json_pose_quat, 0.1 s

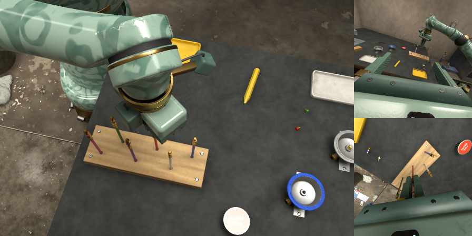R 681 -150 141, 1 -1 -100, 100 6 1, 7. L 455 259 241, 67 -74 -10, -74 -67 6, 110. Camera 861 -238 627, -32 24 -92, 60 80 0
{"right": {"position": [0.681, -0.150, 0.141], "rotation": [0.004, 0.686, 0.727, 0.000], "gripper": 0.007}, "left": {"position": [0.455, 0.259, 0.241], "rotation": [0.291, 0.687, -0.279, 0.604], "gripper": 0.110}}

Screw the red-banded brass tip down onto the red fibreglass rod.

{"right": {"position": [0.682, -0.150, 0.142], "rotation": [0.003, 0.513, 0.859, 0.005], "gripper": 0.014}}
